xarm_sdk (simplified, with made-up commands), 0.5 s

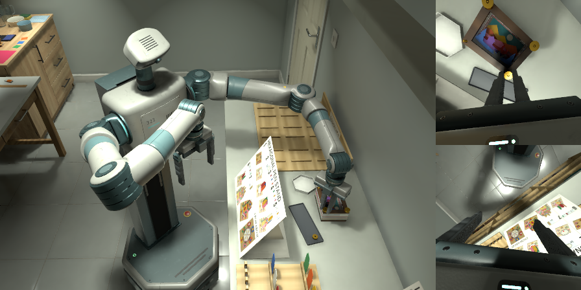R 359 -45 337, 0 0 -100, 0 100 0, 128. L 704 330 81, 0 0 -100, 100 3 0, 20. Base. Camera 1036 -586 1227, -54 52 -67, 71 71 -3
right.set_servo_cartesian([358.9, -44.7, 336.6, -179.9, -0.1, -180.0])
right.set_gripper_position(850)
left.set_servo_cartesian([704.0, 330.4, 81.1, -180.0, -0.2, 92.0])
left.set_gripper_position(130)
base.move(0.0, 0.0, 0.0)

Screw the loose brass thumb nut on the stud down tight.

right.set_servo_cartesian([359.2, -44.8, 336.5, -180.0, -0.1, -180.0])
left.set_servo_cartesian([704.3, 330.1, 79.8, -180.0, -0.1, 20.4])
left.set_gripper_position(65)
